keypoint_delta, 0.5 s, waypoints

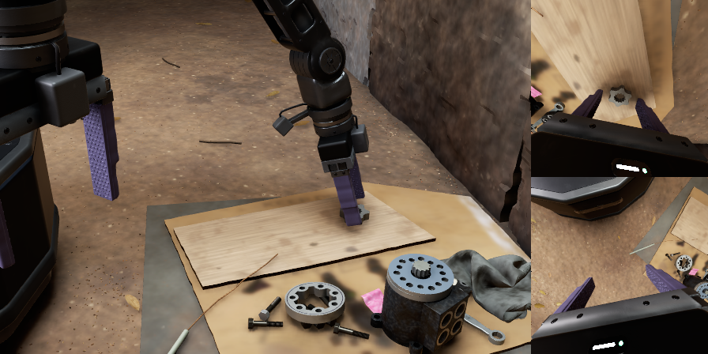R -181 302 460, 0 100 0, 52 0 85, 110. L 153 562 891, 28 96 -5, 19 0 98, 72. Camera 601, 0 50 87, 100 -1 0

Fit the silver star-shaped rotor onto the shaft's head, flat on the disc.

R500500500500500500500500500 L501509500497500486502500513
